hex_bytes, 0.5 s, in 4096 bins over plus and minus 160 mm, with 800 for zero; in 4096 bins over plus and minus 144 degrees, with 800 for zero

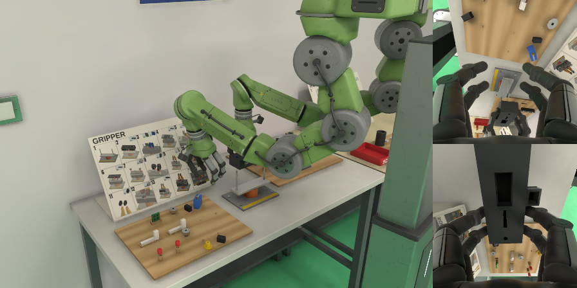R 85 585 1242, 0 100 1, 61 0 -80, 52, tips 18 -34 146, 18 34 146, -18 34 146, -18 -33 146. L -35 571 1086, 17 97 19, -75 0 66, 54, tips 18 35 147, 18 -35 147, -18 -35 147, -18 35 147. Base. Camera 762, -1 40 92, 100 2 0

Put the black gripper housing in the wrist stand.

7E38178437FE7FD80AB488008008008008008008008008008008008007FD804802800800800928800800800800800800800800800800800800800800800
